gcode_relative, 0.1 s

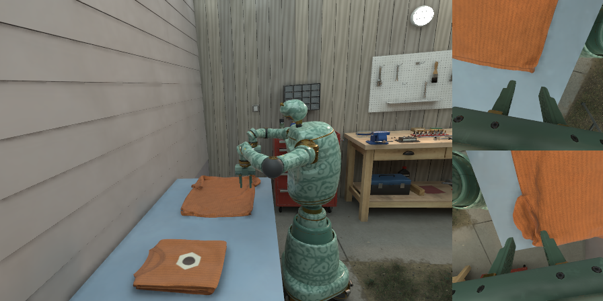R 378 -215 176, 0 0 -100, 100 1 0, 45. L 412 234 182, 2 1 -100, -100 0 -2, 41. Base. Camera 317 1478 723, 15 -96 -25, -99 -13 -7

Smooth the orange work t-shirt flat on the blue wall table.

T1 G91 G1 X-5.9 Y1.2 Z-19.2
T2 G91 G1 X-2.3 Y0.2 Z-19.2 A-0.1 B0.3 C0.0 S41.3
